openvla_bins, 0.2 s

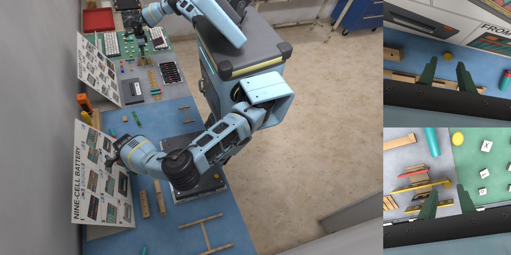R -347 -533 1531, -4 58 81, -29 -79 54, 38. L -267 191 1006, -5 59 81, -29 -78 55, 38. Base. Camera 988, 5 -59 -81

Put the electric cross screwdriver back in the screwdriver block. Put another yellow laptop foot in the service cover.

128 130 131 128 128 128 88 128 130 131 128 128 128 89 128 128 128
